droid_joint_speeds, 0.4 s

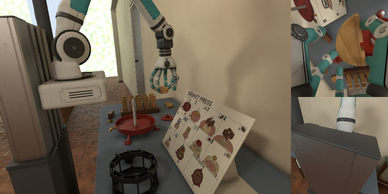R joints -19 16 124 0 40 -91, 459 137 285, -1 -1 -100, -35 94 -1, 104, tips 0 -55 147, 66 -21 146, 42 56 146, -32 45 146, -10 -3 148. Torso joints 785. Base. Camera 172 -700 470, 20 95 -26, 97 -22 -7

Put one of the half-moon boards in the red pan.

[-0.58, 0.30, 0.10, 0.00, -0.41, 0.66, 0.43, 0.000, 0.000, 0.000, 0.000, 0.000, 0.000, 0.000, 0.000, 0.000, 0.000, 0.000, 0.000, 0.000, 0.000, 0.000, 0.000, 0.000, 0.000, 0.000]
